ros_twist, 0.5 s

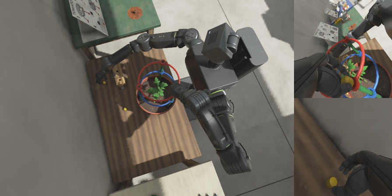R 696 -260 51, 0 0 -100, 97 26 0, 34, tips 13 16 105, 20 63 105, 6 63 105, -8 34 55, -18 33 50. L 292 92 481, 1 0 -100, -34 94 0, 10, tips 13 -26 104, 20 -51 105, 0 -47 103, -9 -36 47, -18 -35 43. Base. Camera 491 260 1267, -7 -23 -97, -96 30 -1

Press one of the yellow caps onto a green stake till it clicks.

right_twist: {linear: {x: 0.000, y: 0.000, z: -0.002}, angular: {x: 0.00, y: 0.00, z: 0.00}}
right_gripper: {position: 0.034}
right_thumb: {thumb_x: 0.000, thumb_y: 0.000, thumb_z: 0.000}
right_index: {index_x: 0.000, index_y: 0.000, index_z: 0.000}
right_middle: {middle_x: 0.000, middle_y: 0.000, middle_z: 0.000}
right_ring: {ring_x: 0.000, ring_y: 0.000, ring_z: 0.000}
right_little: {little_x: 0.000, little_y: 0.000, little_z: 0.000}
left_twist: {linear: {x: 0.003, y: 0.001, z: 0.035}, angular: {x: 0.00, y: 0.00, z: 0.00}}
left_gripper: {position: 0.000}
left_thumb: {thumb_x: 0.003, thumb_y: -0.002, thumb_z: -0.002}
left_index: {index_x: 0.000, index_y: 0.000, index_z: 0.000}
left_middle: {middle_x: 0.001, middle_y: -0.004, middle_z: 0.003}
left_ring: {ring_x: 0.000, ring_y: 0.000, ring_z: 0.000}
left_little: {little_x: 0.000, little_y: 0.000, little_z: 0.000}
cmd_vel: {linear: {x: 0.000, y: 0.000}, angular: {z: 0.000}}
